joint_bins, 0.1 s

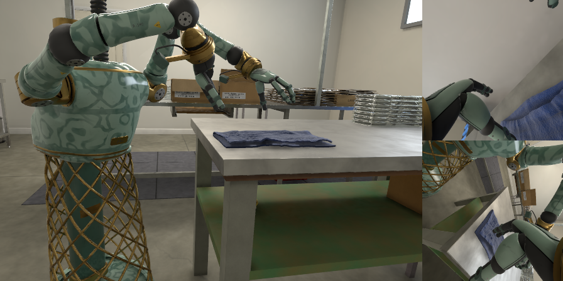R joints 113 12 87 50 -42 -78 -98, 468 12 918, 45 24 -86, -61 79 -9, 81, tips 12 -11 103, 18 89 104, 3 90 105. L joints 152 -12 -27 99 -84 33 66, 520 231 915, 40 19 -90, -87 40 -30, 81, tips 13 10 103, 18 -88 105, 4 -89 105. Torso joints 501. Camera 785 -483 969, -54 81 -22, 82 56 4

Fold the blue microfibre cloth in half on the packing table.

done
